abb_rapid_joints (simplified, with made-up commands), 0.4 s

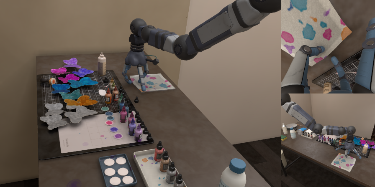R joints 37 42 58 1 -99 -70, 411 -315 920, 0 1 -100, 85 53 0, 31, tips 0 -24 147, 115 0 129, 0 23 146, -115 0 129. Torso joints 626. Base. Camera 176 842 1489, 15 -87 -47, -97 -21 7
MoveAbsJ [37.3,41.5,57.5,1.2,-99.3,-70.5], v10, fine, tool0;
g_MoveTo 31.2;
Set_thumb [0.0,-23.9,146.8];
Set_index [114.5,0.0,129.2];
Set_middle [0.1,23.3,146.4];
Set_ring [-114.5,0.0,129.2];
Set_torso [626.2];
Set_base [0.0,0.0,0.0];

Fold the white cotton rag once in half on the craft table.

MoveAbsJ [37.3,41.6,56.6,1.2,-98.5,-70.6], v10, fine, tool0;
g_MoveTo 31.7;
Set_index [114.9,0.0,129.4];
Set_middle [0.1,24.0,146.8];
Set_ring [-114.9,0.0,129.4];
Set_base [0.1,0.0,0.0];
